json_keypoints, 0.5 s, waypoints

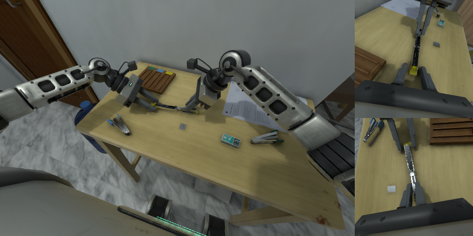R 461 89 33, -6 50 -86, 99 14 1, 9. L 443 222 15, 10 -78 -62, -99 -13 0, 33. Base. Head 18 52. Camera 111 23 419, 58 18 -79, 30 -95 0
{"right": {"points": [468.3, 28.9, 136.8, 446.3, 87.0, 33.2, 474.8, 91.0, 33.3]}, "left": {"points": [431.0, 315.1, 89.5, 416.9, 218.0, 15.4, 469.9, 225.2, 15.3]}, "base": [0.0, 0.0, 0.000], "head": [0.306, 0.913]}

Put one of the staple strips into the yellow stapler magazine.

{"right": {"points": [470.7, 20.6, 131.3, 443.8, 84.2, 31.6, 478.3, 89.1, 31.5]}, "left": {"points": [431.1, 314.8, 89.5, 417.0, 217.7, 15.5, 470.0, 224.9, 15.3]}}
